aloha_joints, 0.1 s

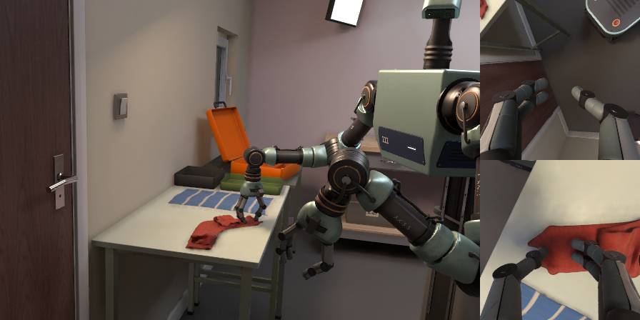R joints -1 47 91 47 -89 -18, 412 -487 18, 0 0 -100, 95 32 0, 34, tips 0 -26 145, 12 25 146, -12 25 146. L joints 6 26 125 47 -106 -21, 446 233 166, 24 -33 -91, -65 65 -40, 36, tips 0 27 145, 12 -26 146, -12 -26 147. Torso joints 728. Base. Camera 706 1039 538, -15 -97 -19, -99 15 5
[0.099, 0.451, 2.183, 0.817, -1.852, -0.368, 0.29, 0.000, 0.027, 0.145, 0.012, -0.026, 0.146, -0.012, -0.026, 0.147, -0.022, 0.812, 1.589, 0.816, -1.557, -0.314, 0.27, 0.000, -0.026, 0.145, 0.012, 0.025, 0.146, -0.012, 0.025, 0.146, 0.728, 0.000, 0.000, 0.000]

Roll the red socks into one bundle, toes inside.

[0.103, 0.445, 2.182, 0.811, -1.857, -0.370, 0.29, 0.000, 0.027, 0.146, 0.012, -0.026, 0.146, -0.012, -0.026, 0.147, -0.018, 0.800, 1.577, 0.801, -1.559, -0.321, 0.27, 0.000, -0.026, 0.146, 0.012, 0.026, 0.146, -0.012, 0.026, 0.146, 0.727, 0.000, 0.000, 0.000]
